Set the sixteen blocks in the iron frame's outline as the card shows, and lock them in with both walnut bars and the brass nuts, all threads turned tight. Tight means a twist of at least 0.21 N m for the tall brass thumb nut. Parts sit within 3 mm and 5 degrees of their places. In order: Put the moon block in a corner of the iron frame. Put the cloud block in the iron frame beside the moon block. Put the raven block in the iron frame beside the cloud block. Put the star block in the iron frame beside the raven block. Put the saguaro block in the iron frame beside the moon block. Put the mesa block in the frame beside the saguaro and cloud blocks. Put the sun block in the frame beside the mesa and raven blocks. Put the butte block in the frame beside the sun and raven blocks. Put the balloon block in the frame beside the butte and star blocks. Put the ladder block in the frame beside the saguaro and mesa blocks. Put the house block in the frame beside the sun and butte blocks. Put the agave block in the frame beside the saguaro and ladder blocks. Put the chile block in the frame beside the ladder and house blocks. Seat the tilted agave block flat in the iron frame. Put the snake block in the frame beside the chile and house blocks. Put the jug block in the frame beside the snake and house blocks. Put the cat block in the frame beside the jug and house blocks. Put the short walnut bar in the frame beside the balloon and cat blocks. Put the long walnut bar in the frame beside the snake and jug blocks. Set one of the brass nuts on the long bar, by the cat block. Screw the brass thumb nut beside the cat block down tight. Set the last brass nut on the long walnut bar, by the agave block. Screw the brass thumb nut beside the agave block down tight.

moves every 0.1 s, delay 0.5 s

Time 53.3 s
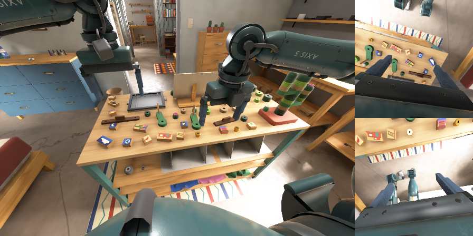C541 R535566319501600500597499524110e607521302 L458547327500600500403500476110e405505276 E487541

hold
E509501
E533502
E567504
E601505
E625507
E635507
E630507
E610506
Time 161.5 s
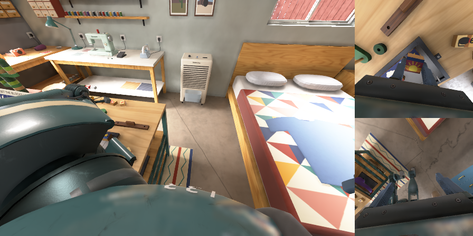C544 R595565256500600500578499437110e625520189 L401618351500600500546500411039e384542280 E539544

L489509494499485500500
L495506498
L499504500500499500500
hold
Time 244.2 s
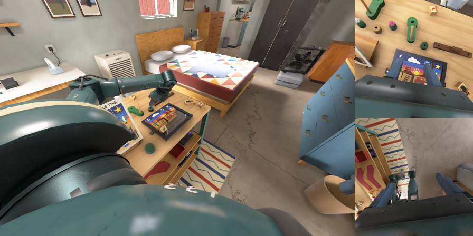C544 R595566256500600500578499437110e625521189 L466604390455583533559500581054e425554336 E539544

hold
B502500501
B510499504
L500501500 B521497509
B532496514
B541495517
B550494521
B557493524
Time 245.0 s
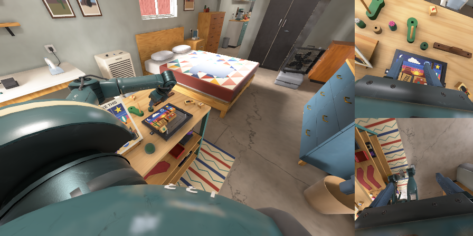C544 R595566256500600500578499437110e625521189 L466604390455583533559500581054e425554336 E539544

B563493526
B566493527
B568493528
B567493529
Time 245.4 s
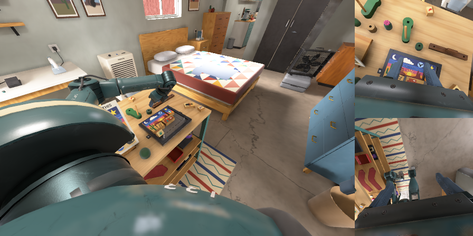C544 R595566256500600500578499437110e623521186 L466605390455583533559499581054e424554334 E539544

B565493528
B561493526
B556494523
B548495520
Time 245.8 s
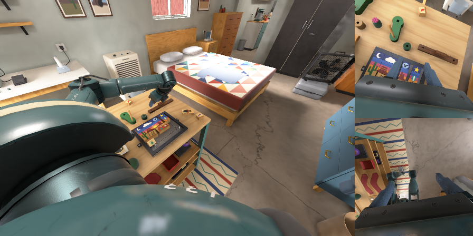C544 R595566256500600500578499437110e622521185 L466605390455583533559500581054e424554334 E539544

B540495517
B530496513
B519498508
B508499503
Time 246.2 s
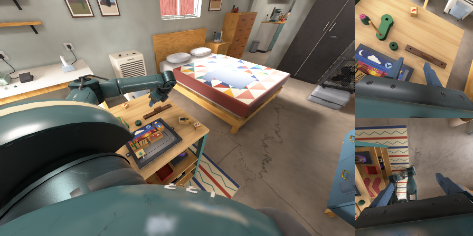C544 R595566256500600499578499437110e622521185 L466605390455583533559500581054e424554334 E539544

hold
hold
hold
hold
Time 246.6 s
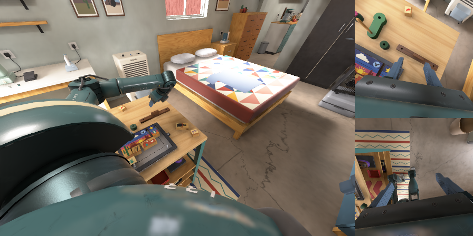C544 R595566256500600499578499437110e623521187 L466605390455583533559500581054e424554335 E539544

L493502503
L485504507500499500500
L471507512
L459510517500498500500
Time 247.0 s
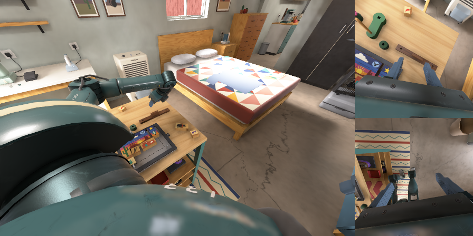C544 R595566256500600500578499437110e625521189 L466605390455583533559500581054e425554336 E539544

L447513521500497500500
L441515524500497499500
L438515525500497500500
L438514525500497500500
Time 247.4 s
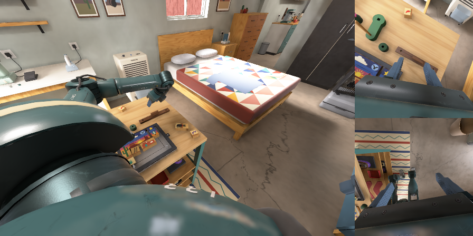C544 R595566256500600500578499437110e625521189 L462606392454583533558500581054e424553335 E539544

L438514524500497500500
L439514524501497500500
L443515523501497500500
L451515520500497500500
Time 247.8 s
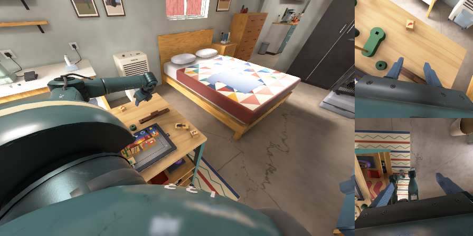C544 R595566256500600500578500437110e625521189 L439612401454583531555500584054e416550330 E539544

L464513515
L476512510500499500500
L489509505
L497506502
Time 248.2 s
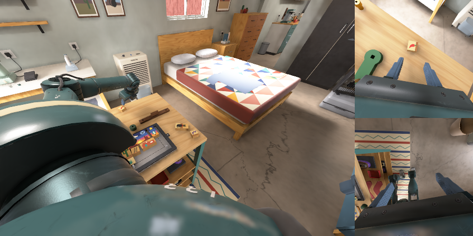C544 R595566256500600500578500437110e625521189 L415617410452583528551500586054e413550328 E539544

L501503501
hold
hold
hold
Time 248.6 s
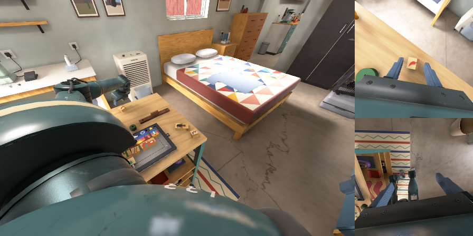C544 R595566256500600500578499437110e625521189 L398623416451583526548500588054e417554330 E539544

L500500500
L500501500
L500507501501500501500
L501514502
L501521501
L501523501
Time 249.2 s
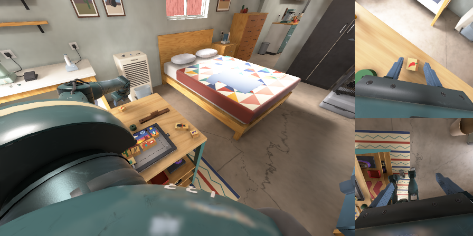C544 R595566256500600500578499437110e625521189 L398624417451583527548500588054e418555331 E539544

L500521500
L500516500
L500510500
L501506500
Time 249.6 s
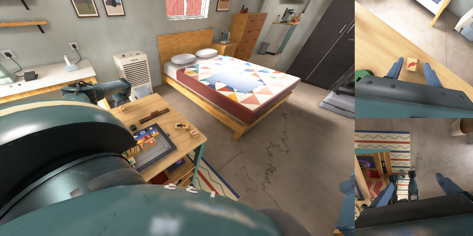C544 R595566256500600500578499437110e625521189 L398628417451583527548500588054e420557331 E539544

hold
hold
hold
hold
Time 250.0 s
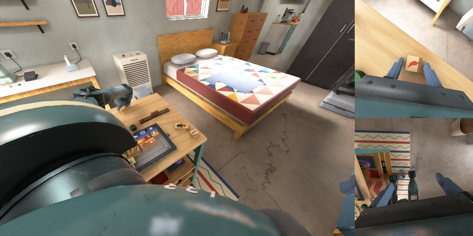C544 R595566256500600500578499437110e625521189 L398636417451583527548500588054e424562333 E539544

L500500500500499500476
hold
L500500500
hold
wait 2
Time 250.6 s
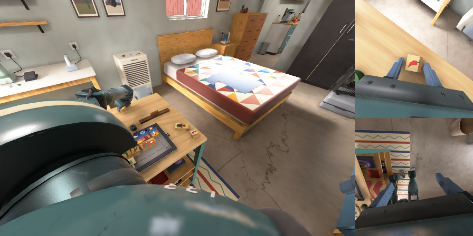C544 R595566256500600500578499437110e625521189 L398637417451583527548500588054e426563333 E539544

L500499500
L500495500
L500489500
L500481500500501500500
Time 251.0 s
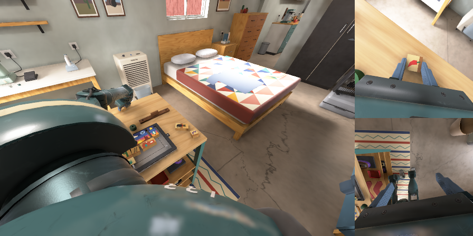C544 R595566256500600500578499437110e625521189 L398637417450583527548500588039e426563333 E539544

L500475500
L501472499
L502473498498502501500
L504477494494509503500
L507481488488516505500
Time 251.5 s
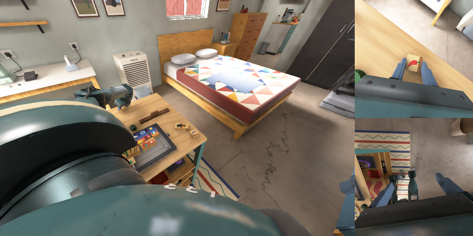C544 R595566256500600500578499437110e625521189 L398636417450582527548500588039e424561333 E539544

L511486480481524507500
L516489474476531508500
L518491471473536509500
L518492470471538509500
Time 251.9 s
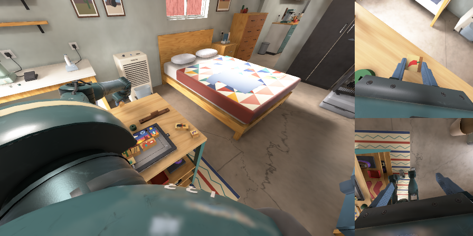C544 R595566256500600500578499437110e625521189 L398624417450582527549501587039e418555331 E539544

L518492469471540508500
L519491469471540507500
L519491469471540506500
L519491469470540505500
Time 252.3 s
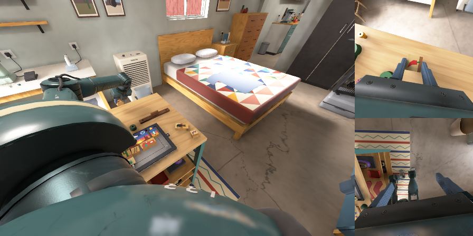C544 R595566256500600499578499437110e625521189 L403617409451584523574526563039e412549327 E539544

L518492469471540505500
L519492469471540504500
L519492469471540502500
L519491469471540501500
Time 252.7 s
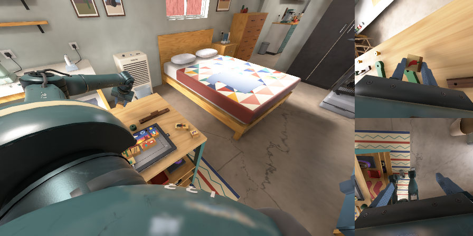C544 R595566256500600499578499437110e625521189 L410614398451586516587548507039e407544323 E539544

L519493470471540500500
L519497470471541499500
L518501469471540498500
L518505469471540497500
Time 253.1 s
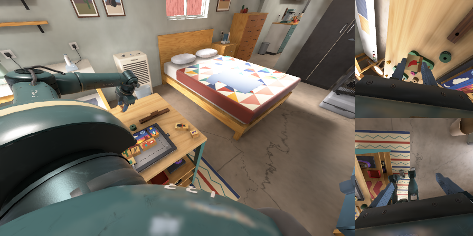C544 R595566256500600500578499437110e625521189 L419610383451587507562540432039e404541321 E539544

L519508469472540496500
L519509469472540495500
L519510469472541494500
L518510470471541493500
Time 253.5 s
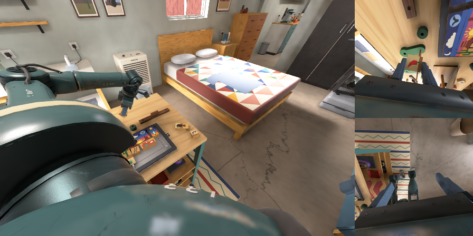C544 R595566256500600500578499437110e625521189 L427607370452588498509503400039e403539320 E539544

L518510470472540493500
L519510469472539492500
L519510469472540490500
L518509469472540489500
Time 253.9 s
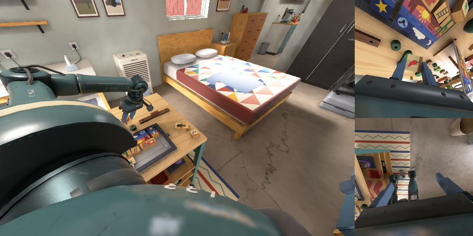C544 R595566256500600500578499437110e625521189 L435610357453588489452465420039e403540320 E539544

L518509470472539488500e509507508
L518510470473538487500
L518510472475535487500
L515511474477532488500
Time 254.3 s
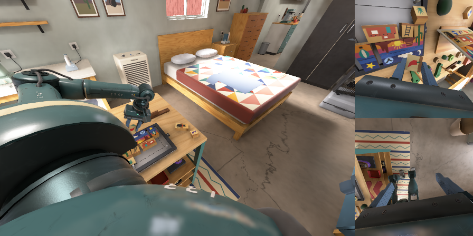C544 R595566256500600500578499437110e625521189 L442614346453587482419450471039e405543322 E539544

L512510481483524491500
L508509488489516493500
L504507494494508496500
L501505498
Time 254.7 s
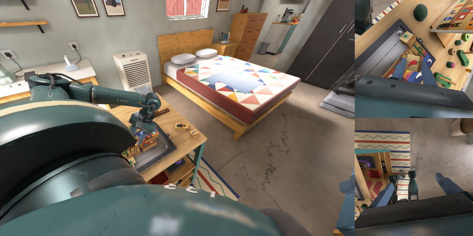C544 R595566256500600500578499437110e625521189 L450618333454585473415467540039e409547325 E539544

L500503500
hold
hold
hold
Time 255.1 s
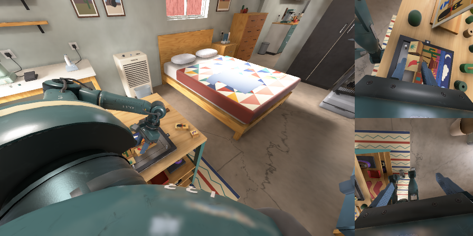C544 R595566256500600500578499437110e625521189 L457623323455583467438498579039e412551327 E539544

hold
L505506496
L510513493500501500500
L508518494
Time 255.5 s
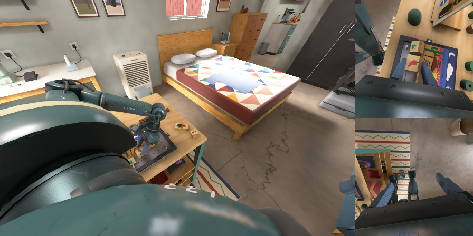C544 R595566256500600500578499437110e625521189 L457624322455583466440500580039e413552328 E539544

L503519498
L499517500
L499512501
L498507503
L497504504
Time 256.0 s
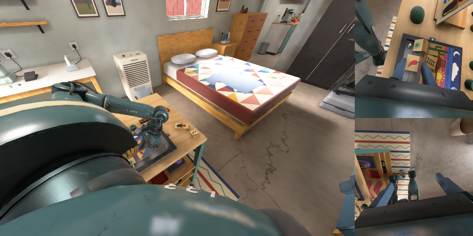C544 R595566256500600500578499437110e625521189 L459628320455583467441500581039e415554329 E539544

L498503503
hold
L500502500
hold
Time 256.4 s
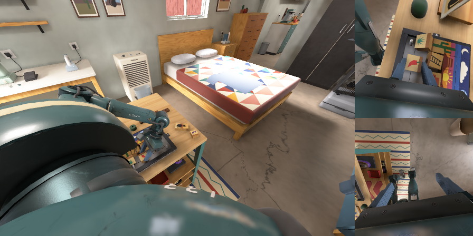C544 R595566256500600500578499437110e625521189 L459634320455583467441500581039e417558329 E539544

hold
L500501500500500500510
L500500500500500500505
hold
L500499500501500501500
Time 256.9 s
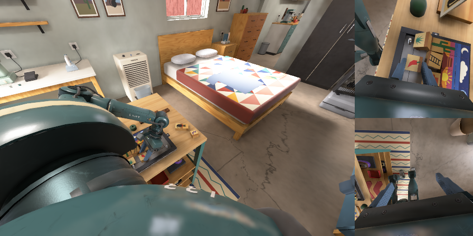C544 R595566256500600500578499437110e625521189 L459635321455583467441500581039e416558329 E539544

L500498500506500504500
L500497500511500508500
L500496500514500510500
L501496500515500511500
L501498499515500511500
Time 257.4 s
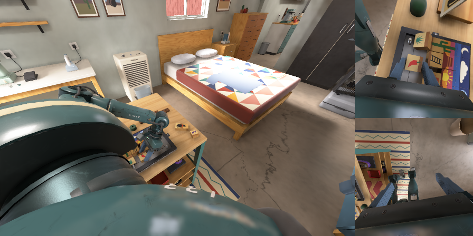C544 R595566256500600500578499437110e625521189 L459635321455583467441500581044e417558329 E539544

L500500500514500510500
L498500502508500506500
L496500504
L495500506500500501500
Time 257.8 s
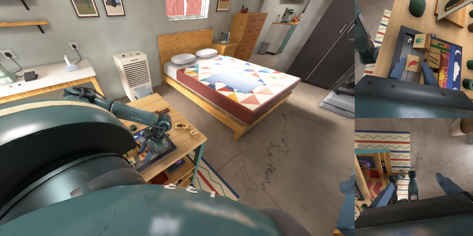C544 R595566256500600500578499437110e625521189 L459634321448582476441486580044e419560330 E539544

L496500506
L497500505
L498500504
hold
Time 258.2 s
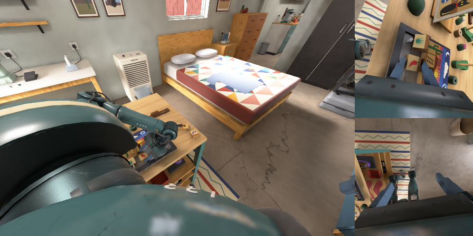C544 R595566256500600500578499437110e625521189 L459633321436576493445461574044e424565331 E539544

L499500502
hold
hold
L500500500
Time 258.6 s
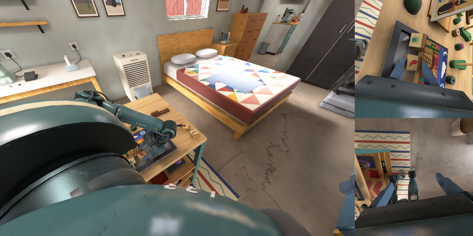C544 R595566256500600500578499437110e625521189 L457633324435576493446461574044e423564331 E539544

L501499499
L502494499
L501488499500500499500
L500483500494500495500
L499481501488500491500
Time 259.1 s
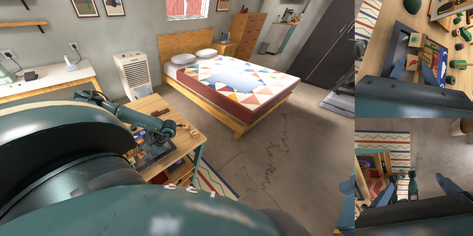C544 R595566256500600500578499437110e625521189 L457633324435576492445461574044e423563331 E539544

L499480502485500490500
L499481502486500490500
L499487502491500493500
L499494501
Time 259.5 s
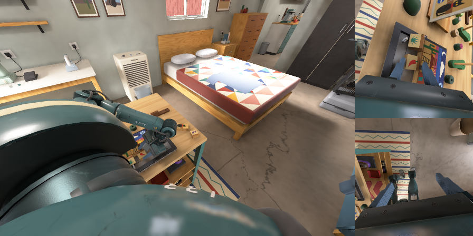C544 R595566256500600500578499437110e625521189 L457631323436576493445461574044e422562331 E539544

L500497500
L500498500501499501500
L501498503505494501500
L502499506510488500504
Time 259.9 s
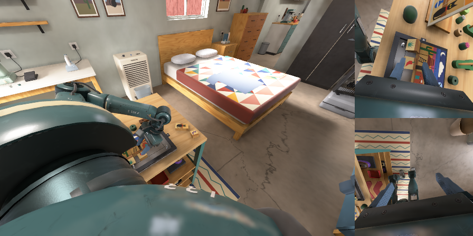C544 R595566256500600500578499437110e625521189 L457623324447582478442484580044e415554329 E539544

L503500510518480500500
L504501513524472500500
L505502516528465499500
L506502519529460498500
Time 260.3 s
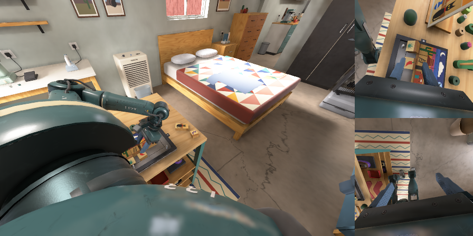C544 R595566256500600500578499437110e625521189 L457621324449582475441488580044e414552329 E539544

L506501519528458496500
L506501519527458494500
L506501518526457492500
L506501518525457490500
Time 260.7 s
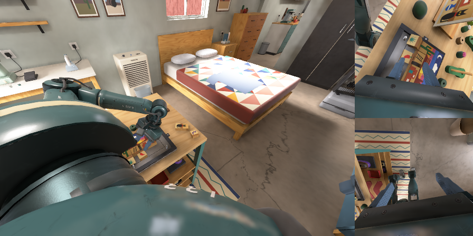C544 R595566256500600500578499437110e625521189 L458620328454587482422470555048e412550327 E539544

L506500517521461490500
L505500515517466490500
L503500511512475492500
L502500506507485495500
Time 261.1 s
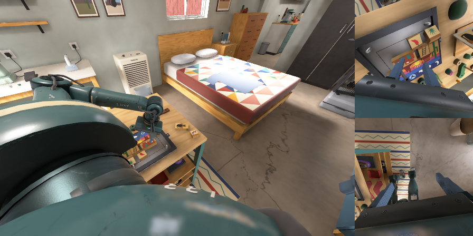C544 R595566256500600500578499437110e625521189 L460621336466594497407466488048e408547325 E539544

L501500502503493497500
L501500500501498499500
L500500500
hold
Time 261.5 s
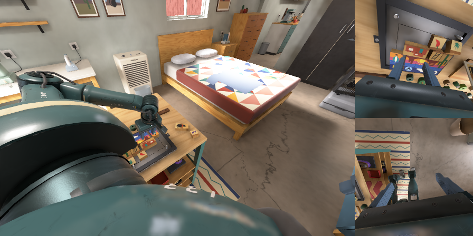C544 R595566256500600500578499437110e625521189 L463621343476597509424488436048e405544322 E539544

B499500499
B493501496
B481503489
B468505481
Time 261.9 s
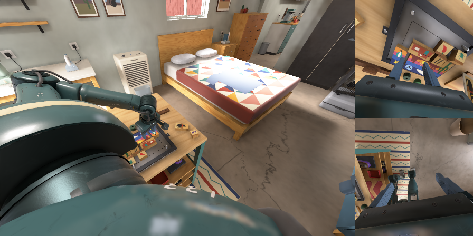C544 R595566256500600500578499437110e625521189 L463621345481597515438500422048e405543322 E539544

B456507473
B447508467
B441510463
B437511461
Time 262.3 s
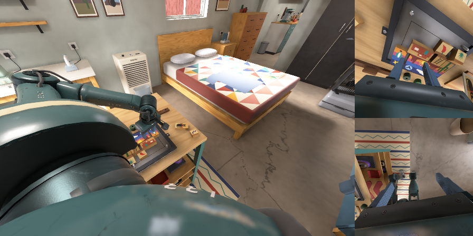C544 R594567256500600499578499437110e625521189 L463621345481597514438499422048e405543322 E539544

B437511461
B440510463
B446509466
B455507472
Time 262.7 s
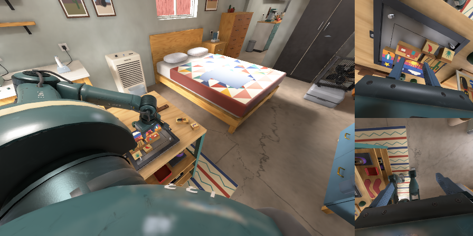C544 R595567256500600499578499437110e627521193 L463621345481597515438499422048e405543323 E539544

B466505478
B478503486
hold
hold
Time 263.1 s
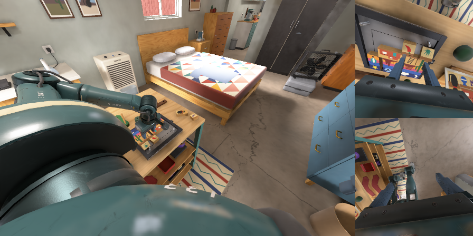C543 R595566256500600500578500437110e627521193 L463621345481597515438499422048e406543323 E539544

hold
hold
hold
hold
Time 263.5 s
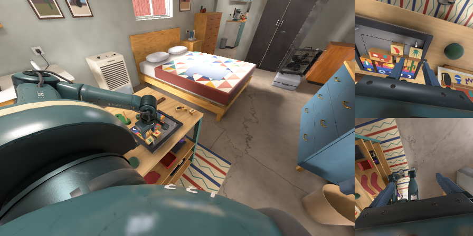C543 R595566256501600500578500437110e625521190 L463621345481597515438500422048e405543322 E539544

hold
hold
hold
hold
